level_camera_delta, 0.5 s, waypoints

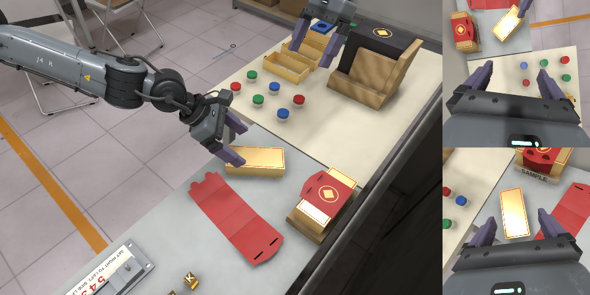R 31 520 437, 69 72 -7, -11 0 -99, 88. L 196 392 602, -33 88 -33, -49 14 86, 94. Camera 611, -2 77 64, 100 2 0

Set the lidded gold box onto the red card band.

R514504507500499500500 L500500500
